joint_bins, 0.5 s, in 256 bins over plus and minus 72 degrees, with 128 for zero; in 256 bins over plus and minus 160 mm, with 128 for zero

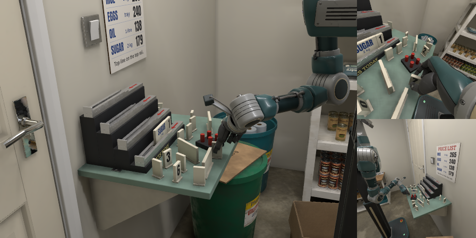R joints -10 -1 -49 100 -54 -106 136, 322 -16 842, 42 -4 -91, 4 -100 6, 12, tips 15 28 124, 15 66 125, 7 43 74, -10 40 66, -22 39 60. Torso joints 843. Base. Camera 128 951 1331, 29 -88 -37, -95 -30 -4

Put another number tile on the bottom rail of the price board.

128 128 128 128 128 128 128 4 128 133 128 128 123 128 128 128 128 128 128 128 128 128 128 128 128 128 128
